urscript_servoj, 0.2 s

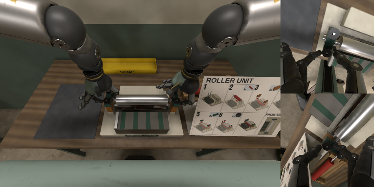R joints 131 37 -118 133 -67 22 141, 390 -163 139, -1 0 -100, 75 66 -1, 30, tips 0 -25 145, 23 101 130, 0 23 147, -23 101 130. L joints 131 34 -118 134 -65 22 -71, 389 146 139, 0 1 -100, 22 -97 -1, 30, tips 0 25 145, 23 -101 131, 0 -22 147, -23 -101 131. Torso joints 713. Base. Head 0 55. Camera 127 -1 558, 57 0 -82, 0 -100 0
servoj([2.2791, 0.6540, -2.0639, 2.3295, -1.1675, 0.3870, 2.4640]) # right
rq_move(194) # right
set_thumb([0.000, -0.025, 0.145]) # right
set_index([0.023, 0.101, 0.130]) # right
set_middle([0.000, 0.023, 0.147]) # right
set_ring([-0.023, 0.101, 0.130]) # right
servoj([2.2836, 0.5962, -2.0606, 2.3301, -1.1365, 0.3779, -1.2455]) # left
rq_move(194) # left
set_thumb([0.000, 0.025, 0.145]) # left
set_index([0.023, -0.101, 0.131]) # left
set_middle([0.000, -0.022, 0.147]) # left
set_ring([-0.023, -0.101, 0.131]) # left
set_torso([0.713])
set_base([0.000, 0.000, 0.0000])
set_head([-0.0002, 0.9590])

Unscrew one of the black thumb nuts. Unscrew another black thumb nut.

servoj([2.2652, 0.6532, -2.0703, 2.3333, -1.1624, 0.3653, 2.4658]) # right
rq_move(213) # right
set_thumb([0.000, -0.019, 0.145]) # right
set_index([0.023, 0.102, 0.130]) # right
set_middle([0.000, 0.018, 0.147]) # right
set_ring([-0.023, 0.102, 0.130]) # right
servoj([2.2736, 0.5964, -2.0656, 2.3335, -1.1323, 0.3620, -1.2443]) # left
rq_move(213) # left
set_thumb([0.000, 0.020, 0.145]) # left
set_index([0.023, -0.103, 0.128]) # left
set_middle([0.000, -0.017, 0.147]) # left
set_ring([-0.023, -0.103, 0.128]) # left
set_base([0.000, 0.000, 0.0002])
